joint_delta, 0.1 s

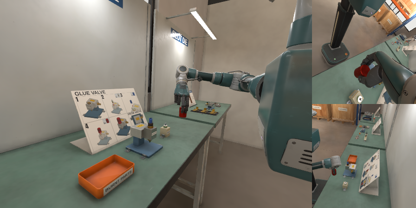R joints 101 74 -93 99 131 -96 -88, 411 -288 182, 1 1 -100, -45 89 0, 31, tips 14 24 124, 24 69 125, 6 71 125, -10 43 56, -22 42 51. Torso joints 642. Base. Camera 157 412 339, 51 -84 -18, -85 -53 5

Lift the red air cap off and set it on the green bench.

R446529485510466548462485t505535486i498483495m500481493r500500500l501499500 B500500500
